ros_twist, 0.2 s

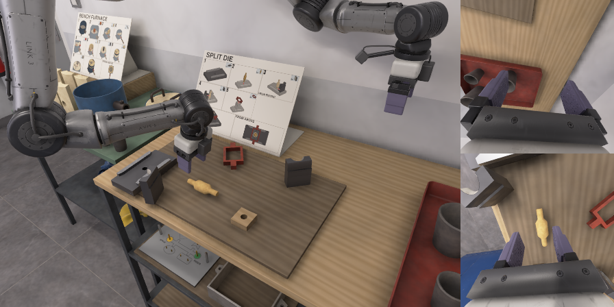R 146 -74 124, -23 1 -97, 1 100 1, 52. L 578 210 285, 0 0 -100, 0 100 0, 94. Base. Camera 660 -568 633, -50 65 -57, 82 57 -6

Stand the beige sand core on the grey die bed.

right_twist: {linear: {x: 0.019, y: 0.009, z: -0.039}, angular: {x: 0.01, y: 0.96, z: 0.00}}
right_gripper: {position: 0.054}
left_twist: {linear: {x: 0.000, y: 0.000, z: 0.000}, angular: {x: 0.00, y: 0.00, z: 0.00}}
left_gripper: {position: 0.094}
cmd_vel: {linear: {x: 0.000, y: 0.000}, angular: {z: 0.00}}
